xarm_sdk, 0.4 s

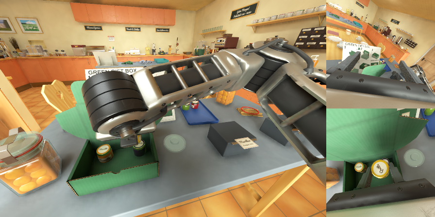R 395 16 961, 64 3 -77, 5 -100 1, 46. L 365 210 1245, 78 -62 -7, -59 -77 24, 110. Base. Head -12 29. Camera 129 -19 1183, 85 -19 -49, -21 -98 0
right.set_servo_cartesian([394.9, 16.3, 961.5, 179.4, -40.1, 3.3])
right.set_gripper_position(357)
left.set_servo_cartesian([364.9, 210.5, 1244.7, 105.9, -75.3, 36.3])
left.set_gripper_position(850)
base.move(0.0, 0.0, 0.0)
head.move(-12.3, 29.2)

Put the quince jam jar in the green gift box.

right.set_servo_cartesian([379.1, 63.2, 960.4, 180.1, -40.1, 1.4])
right.set_gripper_position(280)
left.set_servo_cartesian([364.7, 210.5, 1244.7, 105.8, -75.3, 36.4])
base.move(-0.1, 0.0, 0.0)
